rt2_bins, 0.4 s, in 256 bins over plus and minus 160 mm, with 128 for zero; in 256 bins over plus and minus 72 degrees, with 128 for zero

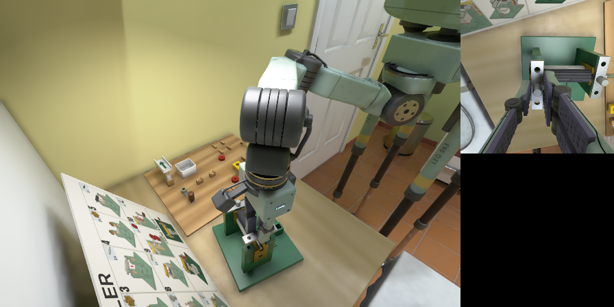R 773 241 156, -2 -2 -100, 13 -99 2, 15. Base. Camera 895 455 532, -22 -75 -62, -96 29 -1

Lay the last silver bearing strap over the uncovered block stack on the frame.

0 128 129 120 128 128 127 255 128 128 128
